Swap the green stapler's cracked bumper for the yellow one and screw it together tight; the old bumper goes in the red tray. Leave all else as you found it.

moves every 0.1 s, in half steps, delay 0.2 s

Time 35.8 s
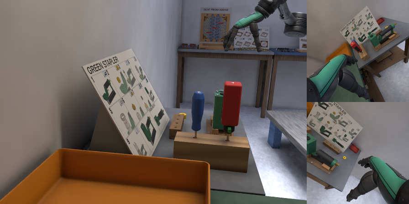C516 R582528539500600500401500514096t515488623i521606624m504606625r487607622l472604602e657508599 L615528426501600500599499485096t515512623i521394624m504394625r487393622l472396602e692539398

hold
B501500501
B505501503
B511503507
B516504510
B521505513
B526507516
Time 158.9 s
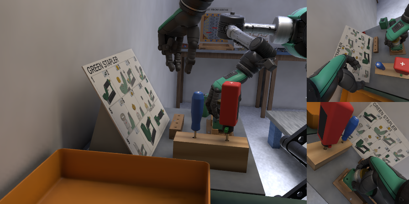C516 R553572472499600504400500491030t515523624i521567625m503570626r487563622l472564609e574510557 L517530428498599490544492411044t515482624i524424626m507424625r490460566l478461560e607493403

hold
Rm501493497
hold
Rt500510498i499494499m501494498
Rt500503500i500498500m500498500
Rt500499500i500501500m500500501r500501500l500501500
Rt500499500i500501500m500501500r500502500l500502500
Rt500498500i500502500m500502500r500503500l500503500
Rt500498500i500502500m500503500r500503500l500503500
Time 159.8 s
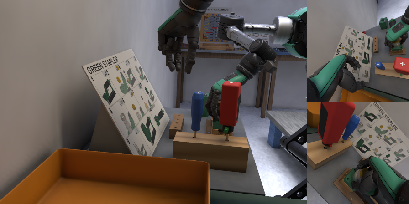C516 R553573472499600503400499491032t515522624i522567626m504570626r487563622l472564609e574511557 L517530428498599490544492411044t515482624i524424626m507424625r490460566l478461560e607493403

Rt500495500i500508500m500506500r500507500l500507500
R500500500t500490500i500513500m500510500r500512500l500513500
Rt500486500i500517500m500514500r500517500l500522499
Rt500484500i500517500m500516500r500521500l500518499
Rt500489500l501512498
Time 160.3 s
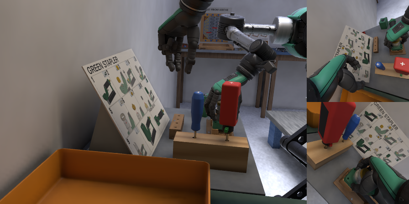C516 R553573472499600504400500491044t515517624i522575626m504577626r487571622l472573610e574511557 L517530428498599490544492411044t515482624i524424626m507424625r490460566l478461560e607493403

Rr500510499
Rl501503499
Rl500501500
R500496502
R500478502l500501500
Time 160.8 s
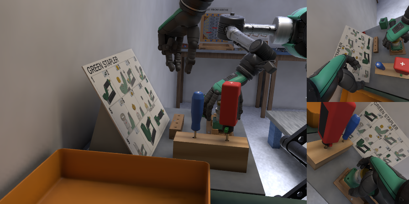C516 R553573472499600504400500491076t515501624i522592626m504593626r487593621l473593608e574511557 L517530428498599490544492411044t515482624i524424626m507424625r490460566l478461560e607493403

R500456500
R500438500
R500432502
R499432508500502500500
R499440518500506500500
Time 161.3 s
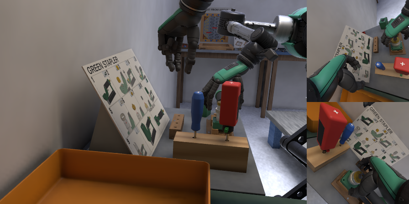C516 R553563472499600503400499491076t515501624i522592626m504593626r487593621l473593608e574507558 L517530428498599490544492411044t515482624i524424626m507424625r490460566l478461560e607493403

R499454540500512500500
R494468567500518500500
R493480585500522500500
R492488597498524500500
R492496601500526500500
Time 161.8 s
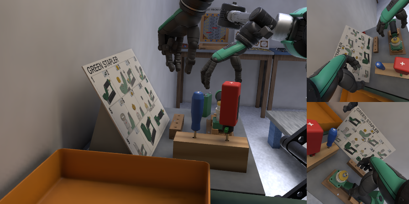C516 R552550483499600503400499502076t515501624i522592626m504593626r487593621l473593608e576501566 L517530428498599490544492411044t515482624i524424626m507424625r490460566l478461560e607493403

R492500601500526498500
R492500599500526498500
R492500599500526500500
R492504599500524500500
R492510597500522500500
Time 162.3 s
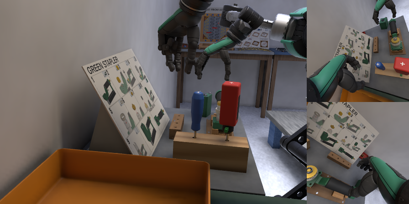C516 R550549510500600501403500526076t515501624i522592626m504593626r487593621l473593608e582501587 L517530428498599490544492411044t515482624i524424626m507424625r490460566l478461560e607493403

R494522593500522500500
R494536587500520500500
R495546576500516500500
R496550564500512500500
R499548540500508500500
